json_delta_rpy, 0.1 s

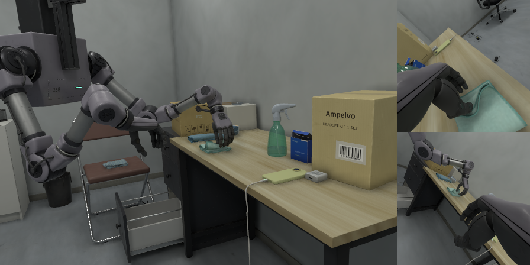R 468 -118 876, 12 29 -95, 36 88 31, 36, tips 15 22 124, 23 73 126, 5 72 125, -13 73 122, -34 73 110. L 593 327 789, -5 7 -100, -61 79 8, 31, tips 15 -24 124, 22 -70 125, 5 -69 125, -13 -70 122, -33 -70 109. Base. Camera 917 -978 1108, -30 93 -19, 95 30 -6

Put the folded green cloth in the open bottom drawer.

{"left": {"position": {"x": 4.8, "y": -6.5, "z": 3.0}, "rotation": {"roll": -0.6, "pitch": -0.6, "yaw": 0.7}, "thumb": {"thumb_x": 0.0, "thumb_y": 1.1, "thumb_z": 0.4}, "index": {"index_x": 0.0, "index_y": -1.0, "index_z": 0.0}, "middle": {"middle_x": 0.0, "middle_y": -1.1, "middle_z": 0.0}, "ring": {"ring_x": 0.3, "ring_y": -1.8, "ring_z": 0.2}, "little": {"little_x": 0.1, "little_y": -1.0, "little_z": 0.0}}}
